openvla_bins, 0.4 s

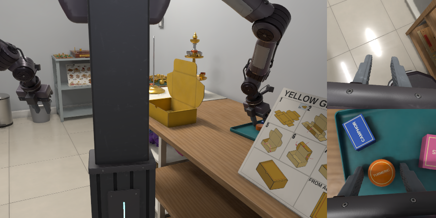R 430 74 1308, 35 82 45, 48 26 -84, 63. L -470 4 1160, 1 66 75, 100 4 -5, 32. Base. Camera 456, 2 -96 -28

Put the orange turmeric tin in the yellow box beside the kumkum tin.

128 128 128 128 128 128 135 128 128 128 128 128 128 74 128 128 128
